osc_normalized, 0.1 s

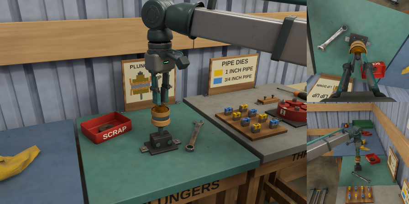R 504 -626 157, 0 0 -100, 96 28 0, 16. Camera 743 -51 401, -33 -87 -38, -93 36 -2

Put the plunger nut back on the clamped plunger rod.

[0.000, 0.000, 0.000, 0.000, 0.000, -0.316, 1.00]
